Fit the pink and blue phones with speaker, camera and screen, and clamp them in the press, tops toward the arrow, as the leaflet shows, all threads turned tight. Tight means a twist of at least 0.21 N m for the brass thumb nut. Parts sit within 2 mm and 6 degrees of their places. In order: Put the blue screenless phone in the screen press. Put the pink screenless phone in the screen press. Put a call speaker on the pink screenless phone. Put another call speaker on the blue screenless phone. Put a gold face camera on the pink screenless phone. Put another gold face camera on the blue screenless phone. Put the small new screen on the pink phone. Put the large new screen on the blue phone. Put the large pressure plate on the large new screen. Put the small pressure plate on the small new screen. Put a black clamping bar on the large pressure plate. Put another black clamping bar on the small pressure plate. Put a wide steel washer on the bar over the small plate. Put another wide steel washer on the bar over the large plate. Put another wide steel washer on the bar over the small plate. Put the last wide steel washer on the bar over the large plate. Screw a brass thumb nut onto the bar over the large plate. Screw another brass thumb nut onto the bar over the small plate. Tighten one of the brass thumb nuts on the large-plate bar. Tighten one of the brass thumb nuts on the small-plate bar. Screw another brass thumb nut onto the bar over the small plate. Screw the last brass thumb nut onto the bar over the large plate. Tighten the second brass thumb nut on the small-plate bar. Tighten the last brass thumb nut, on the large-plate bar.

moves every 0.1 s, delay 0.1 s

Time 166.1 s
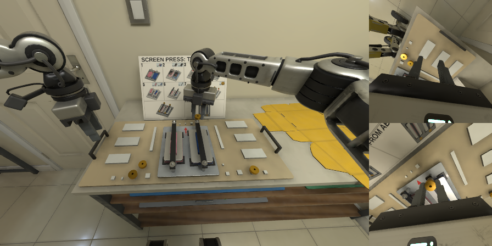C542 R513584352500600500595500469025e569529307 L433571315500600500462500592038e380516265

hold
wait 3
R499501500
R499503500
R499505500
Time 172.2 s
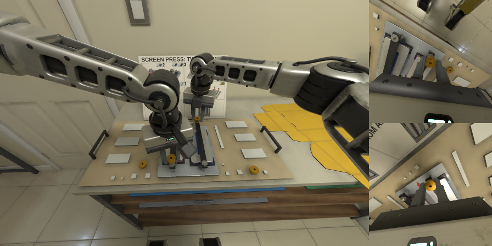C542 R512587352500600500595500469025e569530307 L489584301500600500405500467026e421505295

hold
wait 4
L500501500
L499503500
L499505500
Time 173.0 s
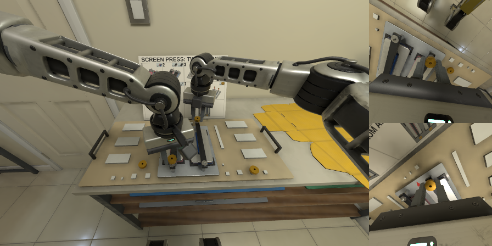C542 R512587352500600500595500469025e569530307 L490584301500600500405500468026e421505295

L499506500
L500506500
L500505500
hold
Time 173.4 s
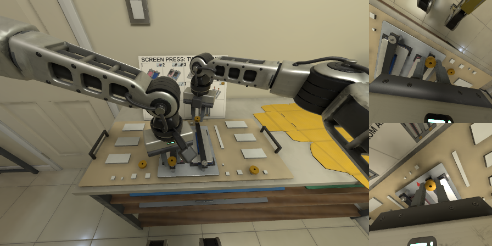C542 R512587352500600500595500469025e569530307 L489587301500600500405500468026e422507296

hold
hold
R500500500500524500500 L500500500500524500500
R500500500500548500500 L500500500500548500500
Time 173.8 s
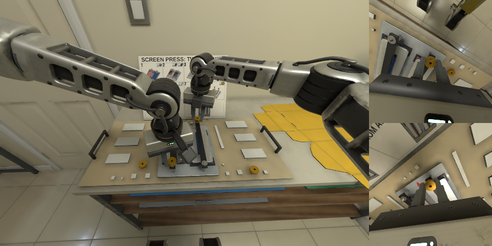C542 R512587352500600500594500466025e569530307 L489587301500600500404500471025e422507296

R500500500500558500500e500495500 L500500500500558500500e498508502
R500500500501559500500 L500500500500559500500
R500500500501559500500 L500500500501560500500
R500500500500558500500 L499500500501560500500
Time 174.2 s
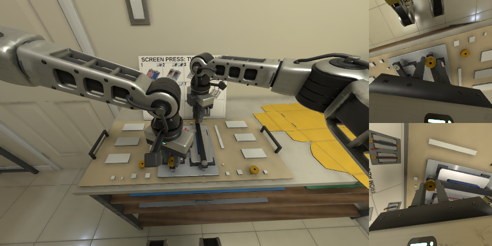C542 R512587352500600500537500407025e569529307 L489587301500600500415500553025e421510297

R500500500500559500500 L499500500500559500500e499508502
R500500500501559500500 L499500500500559500500
R500500500501559500500 L499500500501560500500
R500500500500559500500 L499500501501560500500e500506501
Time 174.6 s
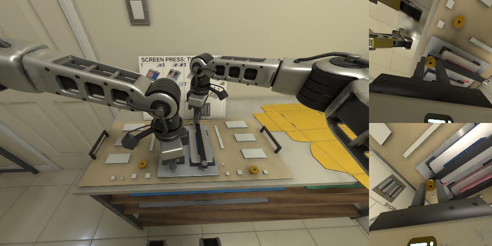C542 R512588352500600500453500412025e569528307 L489587301501600500486500599025e419514298

R500500500500559500500 L499500501501559500500
R500500500501559500500 L499500501501559501500
R500500500501559500500 L499499501501560501500
R500500500500559500500e499494499 L499499501501560500500e500505501
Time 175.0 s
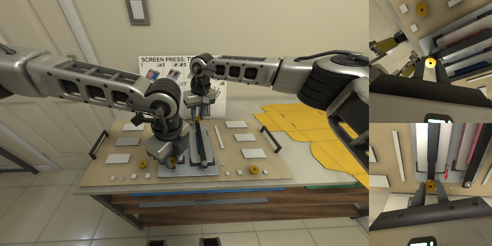C542 R512588352500600500402500478025e569527307 L489587301500600500567500574025e419517298

R500500500500558500500 L499499501501559500500
R500500500500558500500 L499499501501559500500
R500499500500559500500 L500499501501560500500e498503500
R500499500500559500500 L500499501501560500500
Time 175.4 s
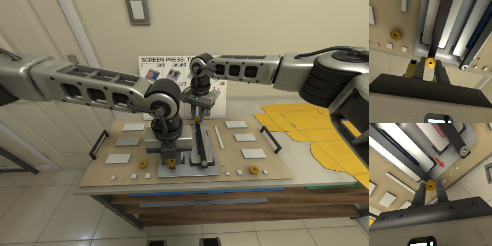C542 R512588352500600500420500560025e569525307 L489588301500600500600500496025e418520299

R500499500500559501500 L500499501501559500500
R500499500501559501500 L500499501501559500500
R500499500500559500500 L500499501501560500500e498501500
R500499500500555500500 L500499501501556500500
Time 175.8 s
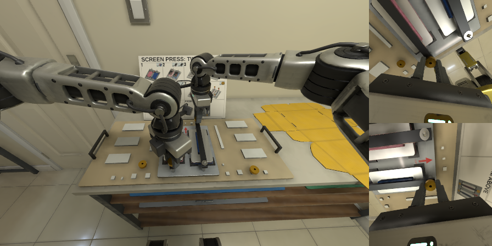C542 R512587352500600500494500600025e569524307 L489587301500600500561500421025e418522299

R500499500500535500500 L500499501501535500500
R500499500500513500500 L500499501500513500500
hold
hold
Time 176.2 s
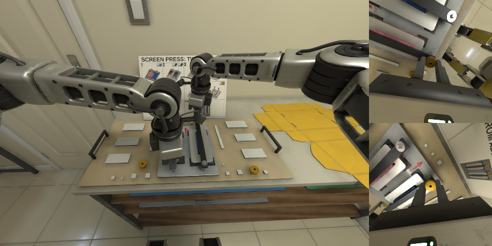C542 R512587352500600500535500594025e568523307 L489587301500600500523500403025e418523299

R500500500500476500510 L500500500500475500510
R500500500500451500500 L500500500500450500500
R500500500500440500500e501501500 L500500499500440500500
R500501500500439500500 L500500499500440500500
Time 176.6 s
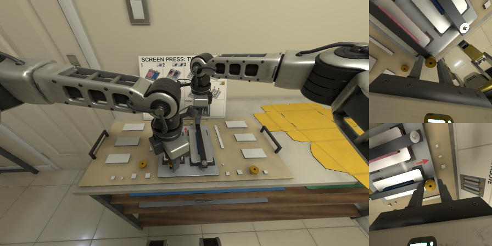C542 R512587352500600500490500600035e568524307 L489587301500600500564500423035e418523299

R500501500500439500500 L500500499500440500500e502493499
R500501500500439500500 L500501500500439500500
R501500500500439499500 L501500500500439500500
R500499500500440500500 L501500500499440500500e500492499
